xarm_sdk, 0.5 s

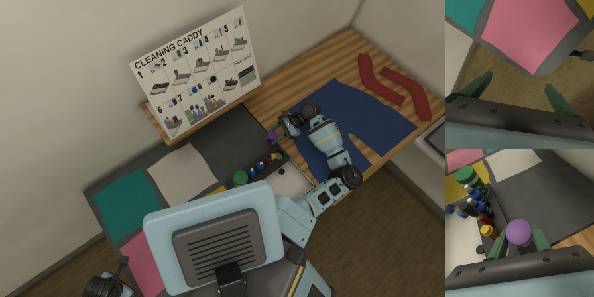R 269 -613 112, 45 55 -70, 78 -63 1, 45. L 435 201 184, 0 0 -100, -100 0 0, 110. Base. Camera 188 -29 1210, 21 -35 -92, -86 -52 0
right.set_servo_cartesian([269.4, -613.0, 112.3, 179.6, -45.2, 51.6])
right.set_gripper_position(348)
left.set_servo_cartesian([435.3, 201.4, 183.9, -179.9, 0.0, -90.1])
left.set_gripper_position(850)
base.move(0.0, 0.0, 0.0)

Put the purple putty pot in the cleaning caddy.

right.set_servo_cartesian([204.6, -586.8, 100.0, 179.4, -45.1, 58.9])
right.set_gripper_position(320)
